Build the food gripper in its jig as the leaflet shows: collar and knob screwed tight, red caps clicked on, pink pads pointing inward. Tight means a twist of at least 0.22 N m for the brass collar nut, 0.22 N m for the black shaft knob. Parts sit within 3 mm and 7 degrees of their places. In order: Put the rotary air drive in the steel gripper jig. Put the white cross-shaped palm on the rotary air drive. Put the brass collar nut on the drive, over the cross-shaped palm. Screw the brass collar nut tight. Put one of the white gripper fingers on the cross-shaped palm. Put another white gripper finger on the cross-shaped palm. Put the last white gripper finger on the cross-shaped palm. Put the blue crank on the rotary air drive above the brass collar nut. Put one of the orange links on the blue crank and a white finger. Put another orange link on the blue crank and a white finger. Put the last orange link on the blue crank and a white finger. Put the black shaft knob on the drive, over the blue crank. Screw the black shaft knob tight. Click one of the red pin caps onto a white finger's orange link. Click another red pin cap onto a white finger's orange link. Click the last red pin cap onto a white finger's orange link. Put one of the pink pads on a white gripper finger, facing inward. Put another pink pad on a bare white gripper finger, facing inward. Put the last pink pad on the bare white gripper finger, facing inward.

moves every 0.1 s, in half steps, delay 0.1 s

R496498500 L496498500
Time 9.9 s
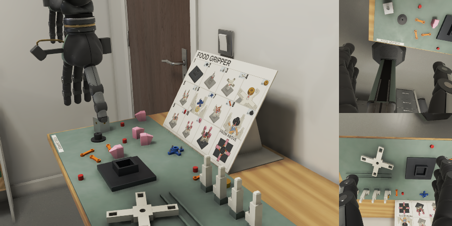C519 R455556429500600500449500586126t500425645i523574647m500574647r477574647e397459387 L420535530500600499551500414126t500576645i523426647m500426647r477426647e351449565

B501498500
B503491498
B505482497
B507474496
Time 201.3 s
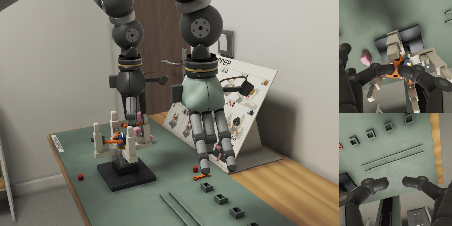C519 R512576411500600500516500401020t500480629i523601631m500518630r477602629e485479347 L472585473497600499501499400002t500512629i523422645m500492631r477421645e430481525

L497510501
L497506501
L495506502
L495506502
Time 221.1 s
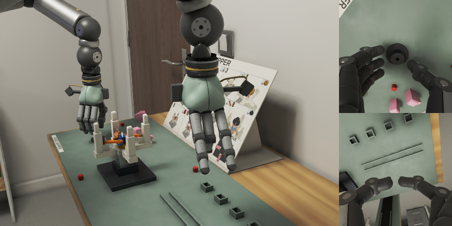C519 R512576411499600500517500401008t500487629i523603629m500512631r477601630e485480347 L436607531500600500534500594038t500529645i523473646m500473646r477473646e383500567

L497520501
L498508499
hold
hold
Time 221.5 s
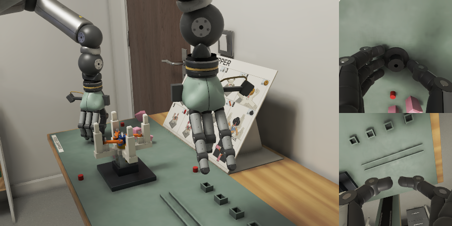C519 R512576411499600500517500401008t500487629i523603629m500512631r477601630e485480347 L436612531500600499534501594038t500529645i523473646m500473646r477473646e383503567

Lt500497500i500503500m500503500r500503500
Lt500493500i500506500m500506500r500506500
Lt500490500i500510500m500510500r500510500
Lt500497499i500501500m500501500r500501500
Lt500487496i500506498m500506498r500506498
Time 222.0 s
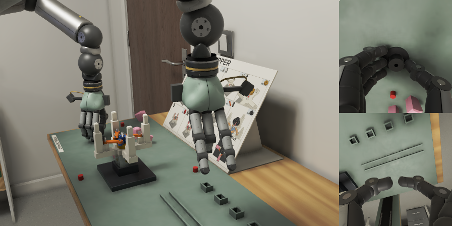C519 R512576411499600500517500401008t500487629i523603629m500512631r477601630e485480347 L436612531500600499534501594026t500523645i523480646m500479646r477480646e383503567

Lt500477490i500511496m500512496r500511496
Lt500470485i500516494m500517494r500517494
Lt500476488i500513496m500518494r500513496
Lt500480491i500508498m500523492r500508498
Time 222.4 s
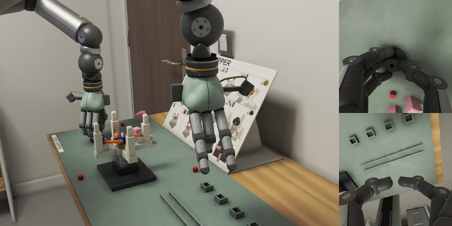C519 R512576411499600500517500401008t500487629i523603629m500512631r477601630e485480347 L436612531500600499534501594019t500512641i523491642m500476647r477491642e383503567

Lt500486494i500503500m500527491r500502500
Lt500489496i500500501m500524493r500499501
Lt500492498i500497502m500520495r500497502
Lt500493498i500496502m500518495r500496502
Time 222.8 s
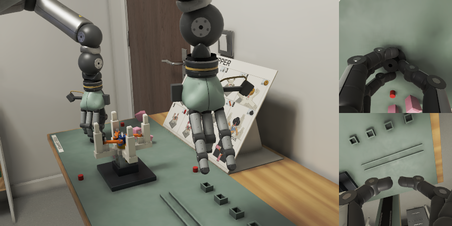C519 R512576411499600500517500401008t500487629i523603629m500512631r477601630e485480347 L436612531500600499534501594019t500512642i523495642m500475647r477495642e383503567

Lt500496498i500499500m500509498r500499500
Lt500498499i500502499m500499500r500502499
Lt500498499i500502499m500498500r500502499
Lt500499499i500501499m500498500r500501499
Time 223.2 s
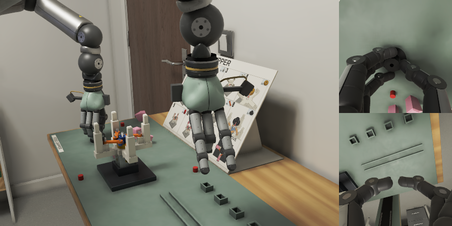C519 R512576411499600500517500401008t500487629i523603629m500512631r477601630e485480347 L436612531500600499534501594022t500514643i523494642m500475647r477494642e383503567

Li500499500m500499500r500499500
Lt500500499i500498500m500499500r500498500
Lt500505500i500494501m500495500r500494501
Lt500513501i500485503m500492499r500485503
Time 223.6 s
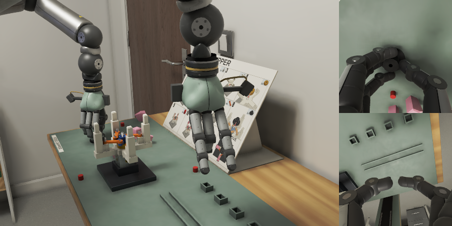C519 R512576411499600500517500401008t500487629i523603629m500512631r477601630e485480347 L436612531500600499534501594024t500514642i523493642m500472648r477493642e383503567

Lt500514502i500483504m500495499r500483504
Lt500510502i500485503m500499499r500485503
Lt500506502i500491502m500502500r500491502
Li500495501m500503500r500495501
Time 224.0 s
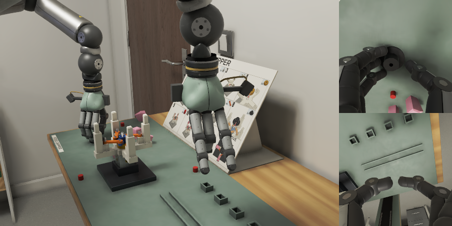C519 R512576411499600500517500401008t500487629i523603629m500512631r477601630e485480347 L436612531500600499534501594041t500526644i523477646m500467647r477477646e383503567

L499500497m500503500
L501504494m500503500
L501506494m500503500
Lm500503500
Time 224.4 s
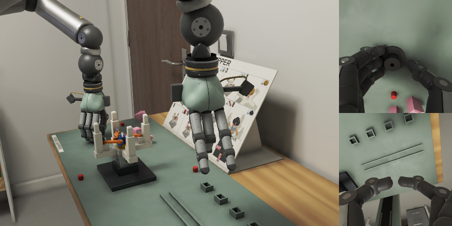C519 R512576411499600500517500401008t500487629i523603629m500512631r477601630e485480347 L437613530500600499534501594040t500528645i523474646m500470647r477474646e384503567

hold
hold
hold
L495496497
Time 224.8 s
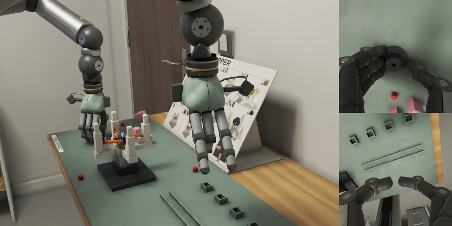C519 R512576411499600500517500401008t500487629i523603629m500512631r477601630e485480347 L437613530500600499534501594038t500528645i523474646m500472647r477474646e384504567

L491494496
hold
hold
Lt500498500i500501500m500502500r500501500
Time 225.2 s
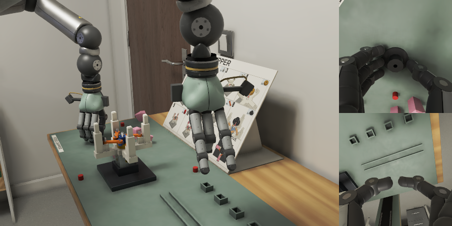C519 R512576411499600500517500401008t500487629i523603629m500512631r477601630e485480347 L436612530500600499534501594038t500528645i523474646m500473647r477474646e384503567

Lt500495500i500505500m500505500r500505500
Lt500494500i500508500m500509500r500508500
Lt500495500i500504500m500505500r500504500
Lt500495500i500504500m500505500r500504500
Lt500495500i500504500m500504500r500504500
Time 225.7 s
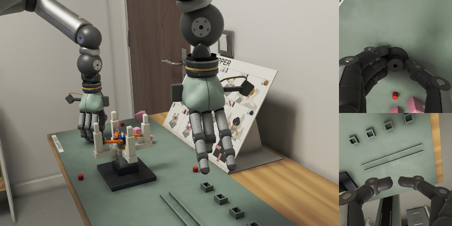C519 R512576411499600500517500401008t500487629i523603629m500512631r477601630e485480347 L436613530500600499534501594025t500522645i523479646m500480647r477479646e384503567

Lt500497499i500501500m500502499r500501500
Lt500486495i500507498m500508498r500507498
Lt500477489i500511496m500513495r500511496
Lt500476489i500512496m500515495r500512496
Lt500480491m500518494
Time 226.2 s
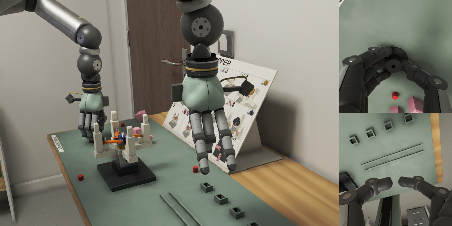C519 R512576411499600500517500401008t500487629i523603629m500512631r477601630e485480347 L436612530500600499534501594019t500515643i523488644m500478647r477488644e384503567

Lt500487495i500503500r500503500
Lt500491497i500499501m500517495r500500501
L496496498t500495499i500496502m500515496r500497502
L499478497502498501500t500497500i500496502m500514497r500496502
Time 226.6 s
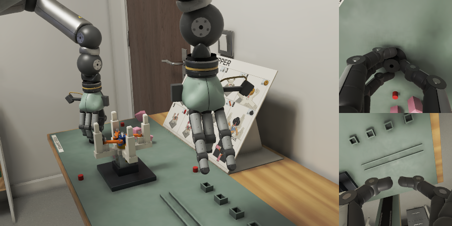C519 R512576411499600500517500401008t500487629i523603629m500512631r477601630e485480347 L436612530500600499534501594019t500514643i523493643m500477648r477493643e384503567

L502456492502494501500t500498500i500495502m500512497r500495502
L513436468502474501500t500499499i500496501m500510497r500495501
L526424446501452498500t500500499i500496501r500495501
L532422431501438498500i500496501m500508498
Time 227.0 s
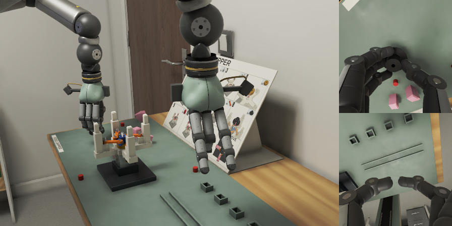C519 R512575411499600500517500401008t500487629i523603629m500512631r477601630e485480347 L438602525500600500520500598021t500517645i523488645m500479647r477488645e385500566

L536420424500434500500t500499500m500509498e561440465
L537418420500430500500t500495499i500499500m500509498r500501500e567422452
L534420423500430500500t500490497i500503499m500510497r500503499e559422446
L534418423500430500500t500489496e552434447
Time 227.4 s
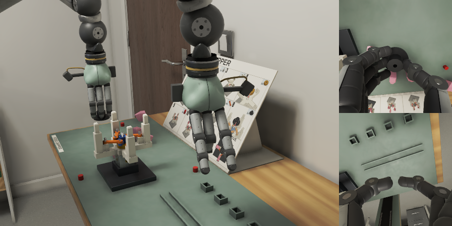C519 R512576411499600500517500401008t500487629i523603629m500512631r477601630e485480347 L446584509500600500470500595021t500520645i523485646m500481647r477486646e396487559

L534424423500432500500m500510496e546434440
L536440420498428499500t500493498m500510497e549448437
L536462420500426500500t500495498m500510497r500499500e556476442
L536484418500424500500t500496499i500499500m500510497e565498442
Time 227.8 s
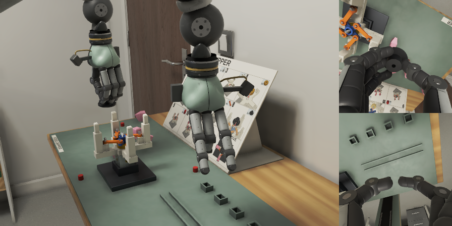C519 R512576411499600500517500401008t500487629i523603629m500512631r477601630e485480347 L453570491500600500425500567020t500517644i523488645m500479647r477488645e407473546

L537504416499424497500r500499501e566510440
L535526421499428497500m500511497
L529540430501436498500
L519546451500456500500m500510497
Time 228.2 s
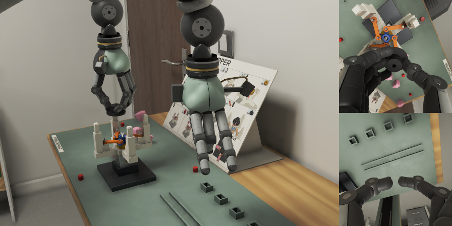C519 R512576411499600500517500401008t500487629i523603629m500512631r477601630e485480347 L462572473499600500401499517020t500518645i523487645m500480647r477487646e422474533

L509542476499476497500t500496499m500509498
L502526492499488497500i500499501r500499500
L496508500m500508498
Lt500497499
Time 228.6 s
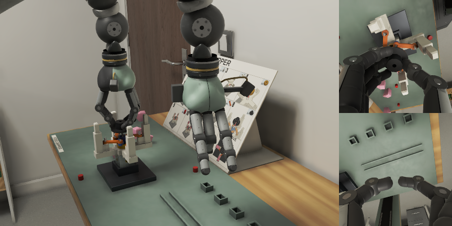C519 R512576411499600500517500401008t500487629i523603629m500512631r477601630e485480347 L464580468499600500400499500021t500519645i523486645m500480648r477487646e429481527

L497500501i500499500m500507497r500499500
Lt500498499m500507498
Li500499500m500506498r500499500
Lt500496499m500507498
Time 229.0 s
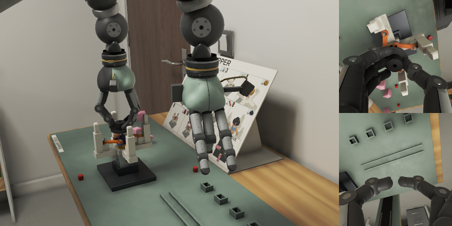C519 R512576411499600500517500401008t500487629i523603629m500512631r477601630e485480347 L464580468500600500400500500021t500520645i523485646m500481647r477486646e429482527

Lt500494498i500501500m500508497r500501500
Lt500492498i500502500
hold
Lt500493498m500509498
L495498502t500495498m500508498
Lt500497499i500499500
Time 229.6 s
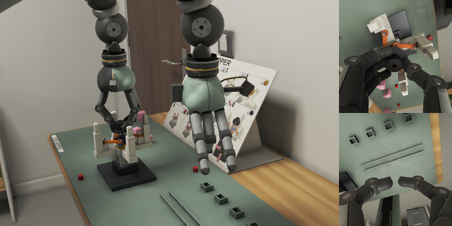C519 R512576411499600500517500401008t500487629i523603629m500512631r477601630e485480347 L464580468500600500400500500020t500518645i523487646m500480647r477486646e429482527

Lt500498499i500498500m500507498r500499500
Lr500498500
Lt500498499m500506498
L499500502496502498500t500497499m500508497r500499500
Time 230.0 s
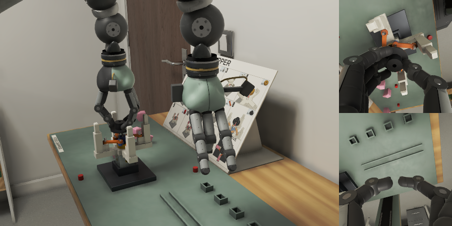C519 R512576411499600500517500401008t500487629i523603629m500512631r477601630e485480347 L464580468500600500400500500021t500519645i523485646m500480647r477486646e429482527

L504504502493502492500t500494498i500501500m500509497r500501500
L503504504493500492500t500492497i500502499r500503499
L499502502495500496500t500491497i500503499m500509497
hold
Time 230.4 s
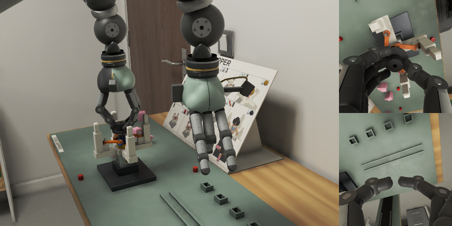C519 R512576411499600500517500401008t500487629i523603629m500512631r477601630e485480347 L465581468503600497400503501021t500519645i523486646m500481647r477486646e427483530

L498500499m500510497
hold
hold
Lt500494498m500509497
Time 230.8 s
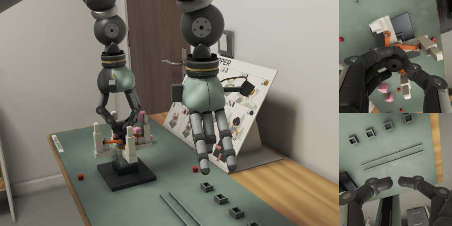C519 R512576411499600500517500401008t500487629i523603629m500512631r477601630e485480347 L465581468504600496400504501020t500518645i523488645m500480647r477487645e427483531

Li500499500
Lt500495499r500499501
L496500500m500510497
L496500500502500501500
L496504500
L496512500t500495499i500499501m500508498
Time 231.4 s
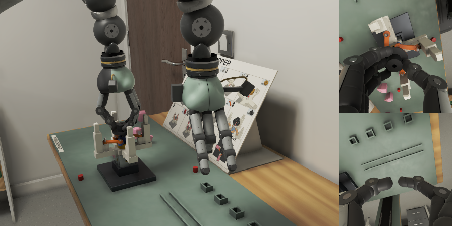C519 R512576411499600500517500401008t500487629i523603629m500512631r477601630e485480347 L465581468504600496400504501021t500519645i523487645m500480647r477486646e428483530

L495514502t500496499
Lt500497499m500507498r500499500
Lt500498499i500499500
L496500500i500499500m500506498r500498500
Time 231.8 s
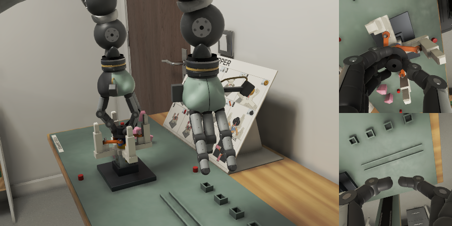C519 R512576411499600500517500401008t500487629i523603629m500512631r477601630e485480347 L465584468503600497400503501021t500519645i523486646m500480647r477486646e428485530

Lt500499499
L497500501500512500500t500498499
L496500503500536500500t500496499m500509498r500501500e498492499
L496500503500564500500t500493498i500502500m500510498r500502500
L496500503501590498500t500491497i500503499m500510497r500503499e496482494
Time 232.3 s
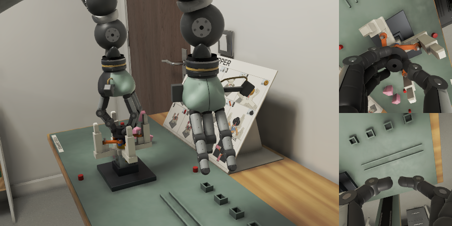C519 R512576411499600500517500401008t500487629i523603629m500512631r477601630e485480347 L465584468503600496402504520021t500519645i523485646m500480647r477485646e428484530

L498500504500608500500t500492497
L499500502500614500500t500494498i500501499m500509497e500480487
L499500502500612500500t500496499i500499500m500509498r500499500
L499500502500614500500t500497499m500508498e503476479
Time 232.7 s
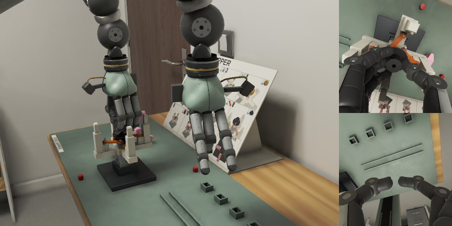C519 R512576411499600500517500401008t500487629i523603629m500512631r477601630e485480347 L465584468500600495447504584020t500518645i523487645m500480647r477487645e427479528

L500500500500610500500
L500500500500612500500m500509498e505476471
L500500500500612500500m500510497
L500498500500614500500t500494498r500501500e505476467
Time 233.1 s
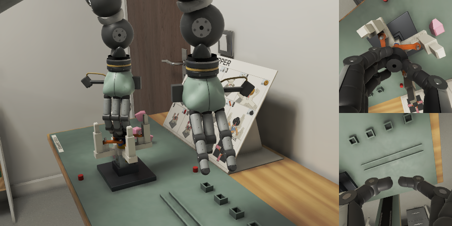C519 R512576411499600500517500401008t500487629i523603629m500512631r477601630e485480347 L465584468497600497528504596020t500518645i523486645m500480647r477486645e428474523

L500498500500614500500i500501500e504472464
L498500499500610500500m500510497
L498498499500610500500e500472462
L498498499500612500500
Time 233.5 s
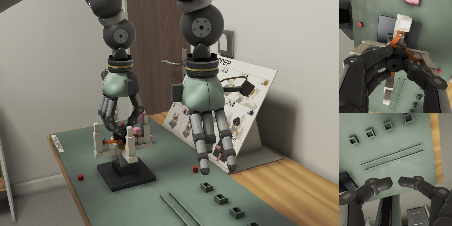C519 R512576411499600500517500401008t500487629i523603629m500512631r477601630e485480347 L466584468495600500591504542020t500518645i523487645m500480647r477487645e428468516

L498498499501612498500i500499500m500509497
L496498498499614497500t500495498e496474463
L496498498498614499500t500495499
L496498498500614500500e497490483
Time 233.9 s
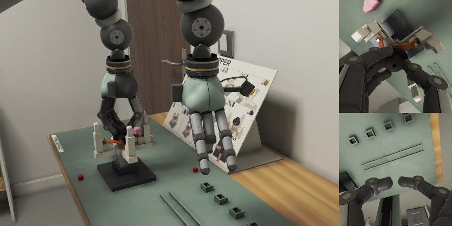C519 R512576411499600500517500401008t500487629i523603629m500512631r477601630e485480347 L466584468498600503591503459020t500518645i523487645m500480647r477487645e427461508

L496498498500612500500m500510497
L496498498500612500500e499496497
L496500500501614498500m500508497r500499500
L495500502500610500500t500496499m500508498e499504513
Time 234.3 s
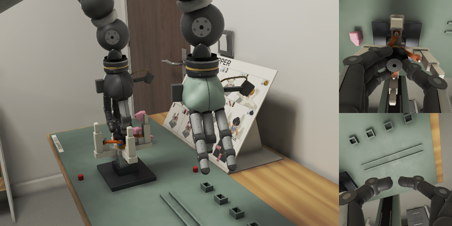C519 R512576411499600500517500401008t500487629i523603629m500512631r477601630e485480347 L465584467501600504528503404020t500519645i523486645m500480647r477487645e426459505

L495498502500612500500i500499501r500499501
L495500502500612500500t500497499e499506517
L495500502500614500500m500508498
L495500502500612500500m500507498r500499500
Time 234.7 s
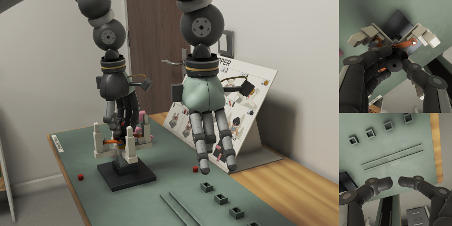C519 R512576411499600500517500401008t500487629i523603629m500512631r477601630e485480347 L465584468504600501447503415021t500519645i523485646m500480647r477486646e425458507

L495500502500600500500t500498499i500499500m500506498
L496500503500578500500
L496500503500548500500r500499500
L496498500500520500500t500497499m500508498
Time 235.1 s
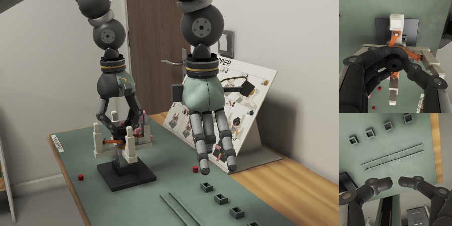C519 R512576411499600500517500401008t500487629i523603629m500512631r477601630e485480347 L465584468504600498406503466021t500519645i523485646m500480647r477485646e424456506

Lt500495499i500502500m500509498r500501500
Lt500494498i500502499m500509497r500502499
hold
L497500501499502502500t500497499m500505499r500501500
L497500501501506507500t500501500i500498501m500501500r500499501
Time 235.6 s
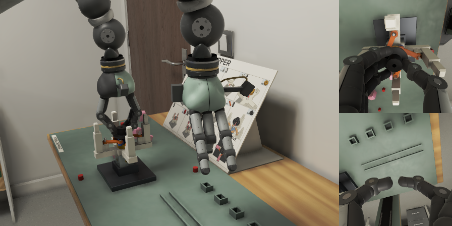C519 R512576411499600500517500401008t500487629i523603629m500512631r477601630e485480347 L465584468504600498404503471020t500518645i523486645m500480647r477486645e423456506

L498498499m500499500r500498501
L500496500501498503500t500502500i500497501r500497500
L499496502501482503500i500497500m500499500
L499496502500462500500t500502500i500497500r500497500
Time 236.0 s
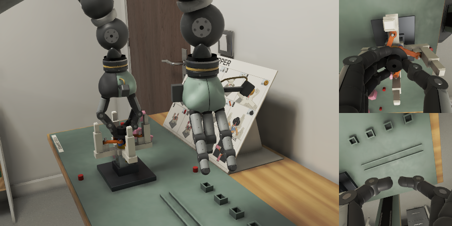C519 R512576411499600500517500401008t500487629i523603629m500512631r477601630e485480347 L465584468500600499404500473023t500520645i523485646m500478648r477485646e424456504

L499496502500436500500t500505500i500494500m500496500r500494500
L499496502500408500500t500506499i500493500m500496499r500493500
L499496502500394500500t500505500m500497499e506520525
L497498501500390500500m500499499r500496501
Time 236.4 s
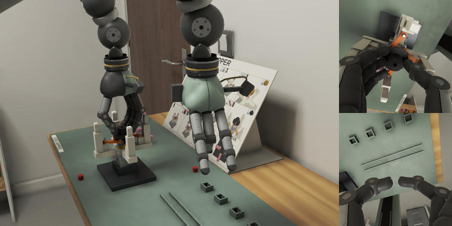C519 R512576411499600500517500401008t500487629i523603629m500512631r477601630e485480347 L465583468500600499427499431030t500524645i523479646m500476648r477479646e425459509

L496498500500388500500t500501500
L496498500500388500500
L497498501500390500500e509524519
L497500501500390500500
